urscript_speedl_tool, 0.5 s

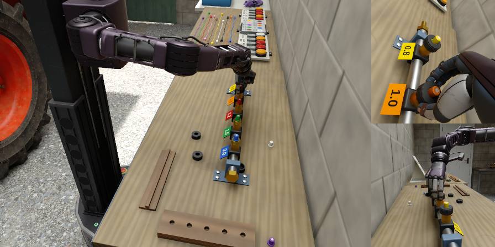R 218 544 960, 0 100 -1, 53 1 85, 28, tips 13 19 104, 20 59 105, 5 59 105, -8 34 51, -18 33 46. Base. Camera 1495, 0 60 80, 100 0 0

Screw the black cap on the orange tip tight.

speedl(in_tool([0.001, 0.001, 0.001, 0.00, 0.01, 1.51]), a=5)
rq_move(215)
set_thumb([0.000, 0.000, 0.000])
set_index([0.000, 0.000, 0.000])
set_middle([0.000, 0.000, 0.000])
set_ring([0.000, 0.002, -0.006])
set_little([-0.001, 0.002, -0.003])
set_base([0.000, 0.000, 0.000])
